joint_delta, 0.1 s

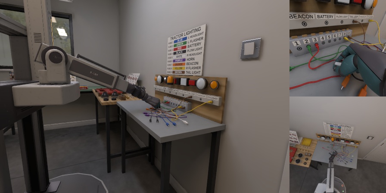R joints -24 68 71 -55 -26 116, 701 236 796, 45 43 -78, 78 -62 11, 0, tips 15 38 122, 16 63 122, 7 33 71, -8 30 65, -18 31 57. Torso joints 634. Base. Camera 334 -853 1074, 23 96 -17, 97 -23 2

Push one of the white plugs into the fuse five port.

R500500501499499501500t499494500i499503500m500500501r500500500l501500501 B500500500
